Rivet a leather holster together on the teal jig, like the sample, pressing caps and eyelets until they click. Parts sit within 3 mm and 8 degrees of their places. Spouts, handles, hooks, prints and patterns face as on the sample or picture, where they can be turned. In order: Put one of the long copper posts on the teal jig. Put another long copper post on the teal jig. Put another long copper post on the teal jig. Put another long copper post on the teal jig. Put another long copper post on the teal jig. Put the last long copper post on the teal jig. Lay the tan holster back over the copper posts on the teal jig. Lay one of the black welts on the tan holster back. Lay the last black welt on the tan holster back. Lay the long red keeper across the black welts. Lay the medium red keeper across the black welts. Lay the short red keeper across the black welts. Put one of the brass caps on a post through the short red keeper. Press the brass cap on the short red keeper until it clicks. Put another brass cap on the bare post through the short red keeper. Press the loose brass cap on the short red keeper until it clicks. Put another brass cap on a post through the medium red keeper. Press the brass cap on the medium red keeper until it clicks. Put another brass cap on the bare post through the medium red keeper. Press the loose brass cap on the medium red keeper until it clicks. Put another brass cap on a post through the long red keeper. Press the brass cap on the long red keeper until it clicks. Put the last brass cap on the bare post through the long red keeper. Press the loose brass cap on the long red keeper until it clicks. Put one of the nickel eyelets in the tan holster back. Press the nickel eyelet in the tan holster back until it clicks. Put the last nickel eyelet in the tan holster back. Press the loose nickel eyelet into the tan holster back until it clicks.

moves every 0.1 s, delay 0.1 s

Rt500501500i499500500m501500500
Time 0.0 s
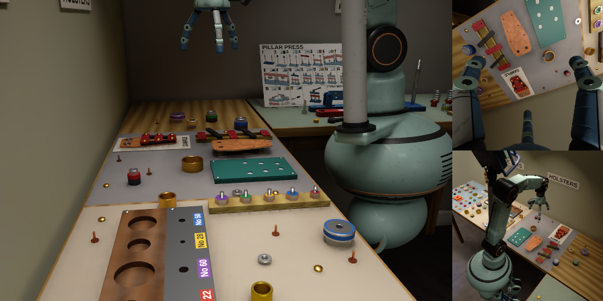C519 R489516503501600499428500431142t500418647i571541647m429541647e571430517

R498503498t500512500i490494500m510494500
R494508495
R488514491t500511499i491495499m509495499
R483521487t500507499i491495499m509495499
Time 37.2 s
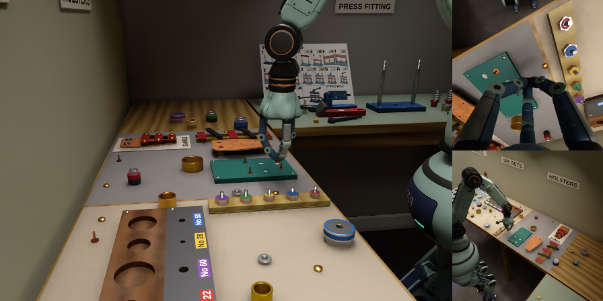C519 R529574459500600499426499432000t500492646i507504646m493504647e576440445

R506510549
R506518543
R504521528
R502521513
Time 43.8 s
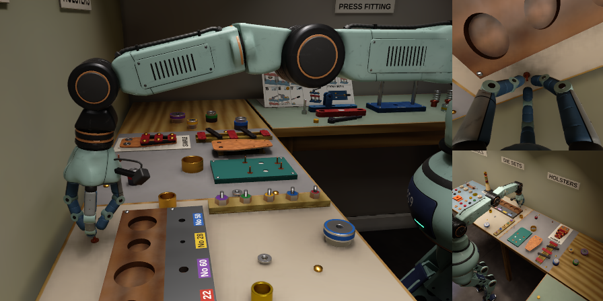C519 R439586393487599497427488433014t500485646i513508646m487508647e532513413

R500508500
R500503500t500505500i496497500m504497500
Rt500505500i496497500m505497500
Rt500505500i496497500m505497500
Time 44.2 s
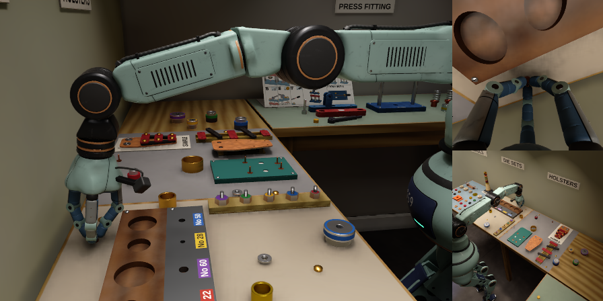C519 R439589393487599497427488433004t500490646i509505647m491505647e532514413

Rt500505500i495497500m505497500
Rt500502499i496498498m504498498
Rt500503497i493496495m507496495
hold
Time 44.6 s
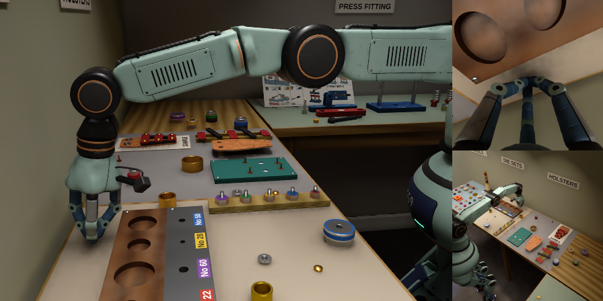C519 R439588393486599497427488433001t500493647i508504648m492504648e532514413

Ri494497496m506497496
hold
hold
R500496500
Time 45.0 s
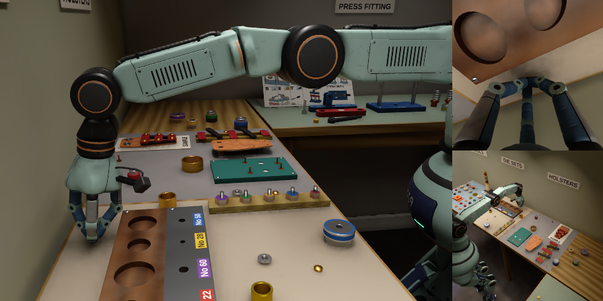C519 R439589393487599497427488433000t500492646i508504646m493503647e532514413

R501490501
R504480504
R508472508
R518470519500499499500
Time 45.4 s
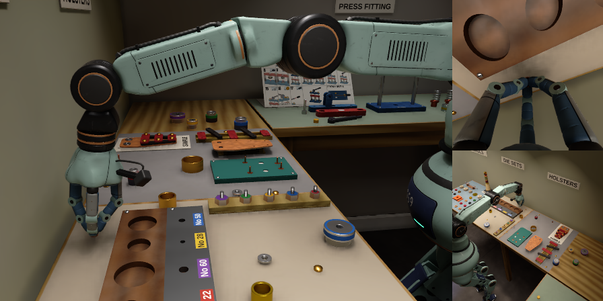C519 R440582394486599497427488433000t500492646i508504646m493503647e533502414

R528476530
R535485537500500498500
R538495539501500497500
R538500539501500497500
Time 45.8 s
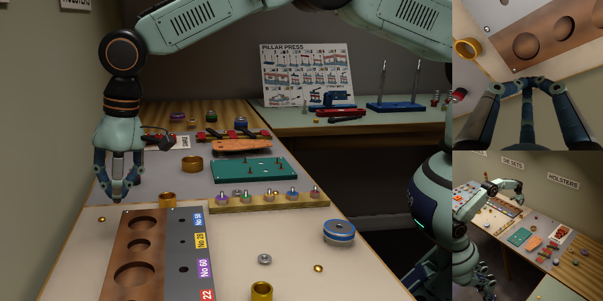C519 R453574408488599497427489432000t500492646i508504646m493503647e541476423

R537501539
R537501539501500497500
R538500540501500497500
R537500540501500497500
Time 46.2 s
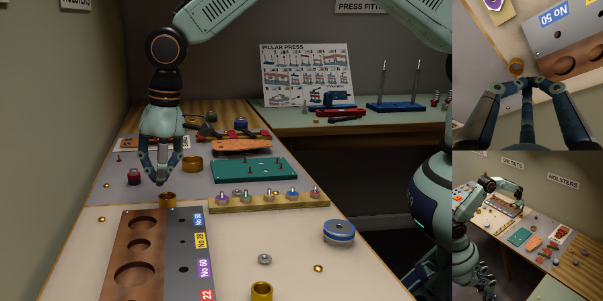C519 R469574425490600498427491432000t500492646i508504646m493503647e549463431

R537500540500500497500
R537500539500500497500m506499497
R537500539501500497500
R536500539
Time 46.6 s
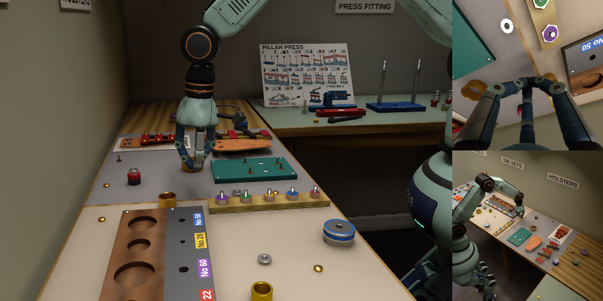C519 R485574443493600498427494432000t500492646i508504646m493504647e557455439

R537501540501500498500
R536500540501500497500
R537500539501500497500
R536501538501500498500
